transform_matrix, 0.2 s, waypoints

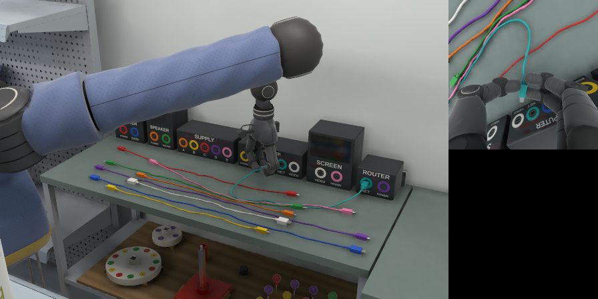R 811 -279 46, 0 0 -100, 42 91 0, 5, tips 0 -15 158, 15 11 159, -15 14 160. Base. Camera -396 -1181 824, 68 60 -42, 65 -76 -2
matrix: -0.909 0.418 0.002 0.811 0.418 0.909 0.003 -0.279 -0.001 0.003 -1.000 0.046; gripper: 0.005; thumb: 0.000 -0.015 0.158; index: 0.015 0.011 0.159; middle: -0.015 0.014 0.160
base: 0.000 0.000 0.000

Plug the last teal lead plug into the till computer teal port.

matrix: -0.963 0.271 -0.013 0.812 0.270 0.963 0.024 -0.286 0.019 0.020 -1.000 0.061; gripper: 0.000; thumb: 0.000 0.007 0.143; index: 0.015 -0.006 0.148; middle: -0.015 -0.007 0.148
